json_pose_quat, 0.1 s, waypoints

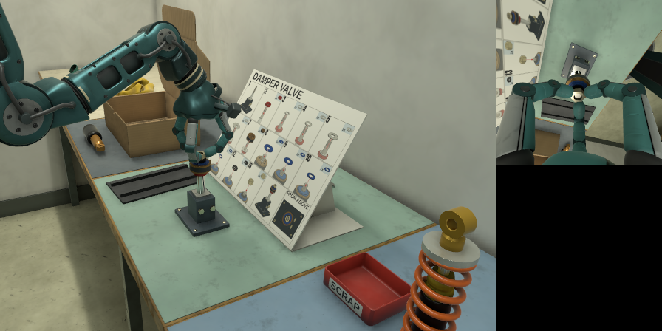R 450 66 151, 0 -1 -100, -99 16 0, 20, tips 0 -19 136, 15 9 135, -16 9 136. Base. Camera 128 -654 501, 47 77 -42, 86 -51 3
{"arm": {"position": [0.450, 0.066, 0.151], "rotation": [0.004, 0.647, -0.762, 0.001], "gripper": 0.020, "thumb": [0.000, -0.019, 0.136], "index": [0.015, 0.009, 0.135], "middle": [-0.016, 0.009, 0.136]}, "base": [0.000, 0.000, 0.000]}

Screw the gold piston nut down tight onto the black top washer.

{"arm": {"position": [0.450, 0.067, 0.151], "rotation": [0.002, 0.437, -0.899, 0.000], "gripper": 0.000, "thumb": [0.000, -0.010, 0.130], "index": [0.005, 0.002, 0.129], "middle": [-0.005, 0.003, 0.128]}}
